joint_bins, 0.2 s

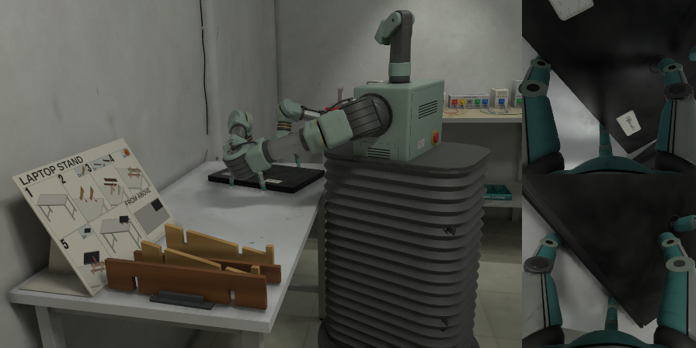R joints 67 23 -57 76 119 -118 49, 566 -93 776, -6 32 -95, 81 57 14, 142, tips 0 -80 147, 71 41 147, -67 48 146. L joints 66 27 -59 90 -145 118 -63, 538 103 773, 1 -25 -97, 19 -95 25, 142, tips 0 82 147, 78 -39 144, -65 -50 146. Torso joints 226. Base. Camera -549 1322 1245, 63 -73 -27, -76 -64 -5

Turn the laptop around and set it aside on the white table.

128 128 127 129 129 127 129 242 128 127 127 128 128 128 127 125 129 126 129 130 130 127 129 128 230 128 128 128 125 130 128 129 129 129 128 128 127 127
